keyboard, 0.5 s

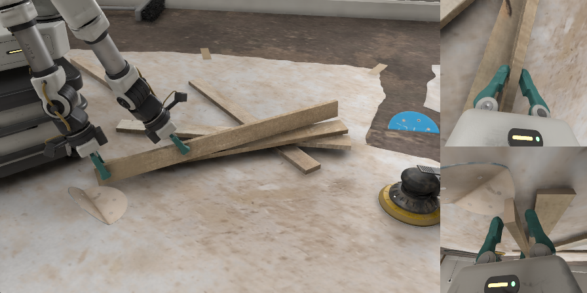R -279 599 791, 35 94 -4, -37 17 91, 38. L -93 585 869, 55 83 7, 37 -17 -91, 14. Camera 655, 0 56 83, 100 -1 0

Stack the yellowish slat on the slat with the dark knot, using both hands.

R> a21 r78 s11 z34 L> a3 r3 w9 k5 e4 l3 x14
